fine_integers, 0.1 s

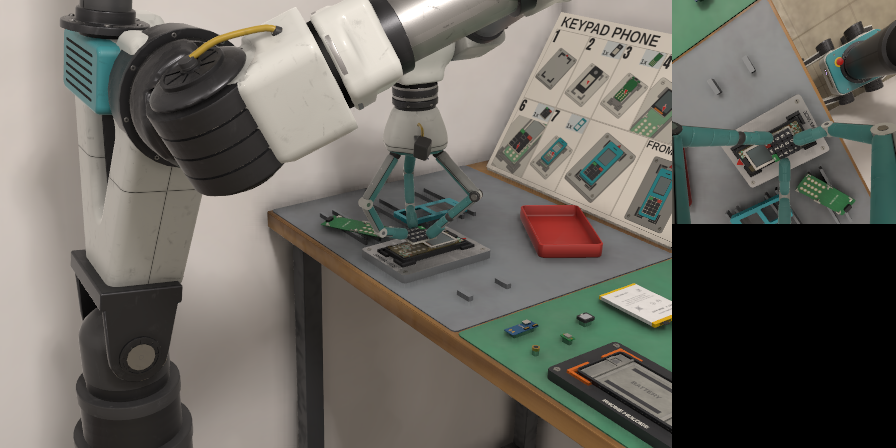R 420 12 21, 1 -3 -100, -54 84 -3, 31, tips 0 -23 167, 17 10 166, -20 12 167. Camera -221 -925 537, 44 81 -39, 87 -49 -1
42048,1214,2147,-8856,30073,-473,3131,0,-2253,16735,1743,1013,16618,-1988,1247,16732

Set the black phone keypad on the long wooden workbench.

45882,-1486,2339,-8858,30075,-472,1636,0,-1645,16493,1376,796,16381,-1380,664,16436
